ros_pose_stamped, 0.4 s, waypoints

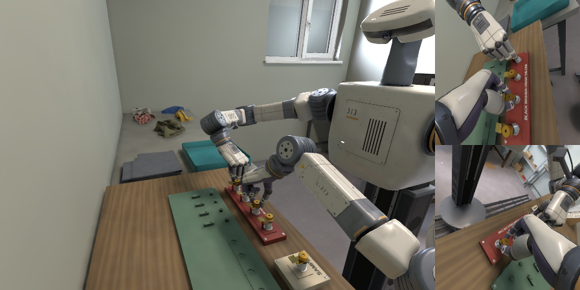R 430 -202 62, 0 0 -100, -48 88 -1, 5, tips 15 32 124, 15 62 125, 7 44 72, -10 40 64, -21 39 58. L 430 -62 63, 0 1 -100, -48 88 1, 6, tips 15 -32 124, 16 -60 126, 7 -44 72, -10 -40 64, -21 -39 58. Base. Camera 740 439 457, -32 -88 -35, -94 34 0
right_pose: {position: {x: 0.4301, y: -0.2021, z: 0.0620}, orientation: {x: -0.249, y: 0.969, z: -0.002, w: 0.002}}
right_gripper: {position: 0.0054}
right_thumb: {thumb_x: 0.0147, thumb_y: 0.0324, thumb_z: 0.1243}
right_index: {index_x: 0.0153, index_y: 0.0618, index_z: 0.1254}
right_middle: {middle_x: 0.0067, middle_y: 0.0439, middle_z: 0.0724}
right_ring: {ring_x: -0.0095, ring_y: 0.0399, ring_z: 0.0643}
right_little: {little_x: -0.0213, little_y: 0.0393, little_z: 0.0577}
left_pose: {position: {x: 0.4299, y: -0.0621, z: 0.0632}, orientation: {x: -0.248, y: 0.969, z: 0.005, w: 0.003}}
left_gripper: {position: 0.0056}
left_thumb: {thumb_x: 0.0155, thumb_y: -0.0316, thumb_z: 0.1245}
left_index: {index_x: 0.0158, index_y: -0.0604, index_z: 0.1258}
left_middle: {middle_x: 0.0066, middle_y: -0.0438, middle_z: 0.0725}
left_ring: {ring_x: -0.0097, ring_y: -0.0404, ring_z: 0.0639}
left_little: {little_x: -0.0211, little_y: -0.0394, little_z: 0.0575}
base: {forward: 0.0000, left: 0.0000, turn_left: 0.000}

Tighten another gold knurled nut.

right_pose: {position: {x: 0.4293, y: -0.2027, z: 0.0622}, orientation: {x: 0.176, y: 0.984, z: -0.001, w: 0.002}}
right_gripper: {position: 0.0000}
right_thumb: {thumb_x: 0.0152, thumb_y: 0.0406, thumb_z: 0.1220}
right_index: {index_x: 0.0164, index_y: 0.0531, index_z: 0.1230}
right_middle: {middle_x: 0.0067, middle_y: 0.0439, middle_z: 0.0685}
right_ring: {ring_x: -0.0095, ring_y: 0.0399, ring_z: 0.0599}
right_little: {little_x: -0.0203, little_y: 0.0403, little_z: 0.0549}
left_pose: {position: {x: 0.4293, y: -0.0621, z: 0.0633}, orientation: {x: 0.174, y: 0.985, z: 0.003, w: 0.000}}
left_gripper: {position: 0.0000}
left_thumb: {thumb_x: 0.0158, thumb_y: -0.0412, thumb_z: 0.1221}
left_index: {index_x: 0.0172, index_y: -0.0505, index_z: 0.1227}
left_middle: {middle_x: 0.0066, middle_y: -0.0438, middle_z: 0.0687}
left_ring: {ring_x: -0.0096, ring_y: -0.0403, ring_z: 0.0596}
left_little: {little_x: -0.0209, little_y: -0.0394, little_z: 0.0546}
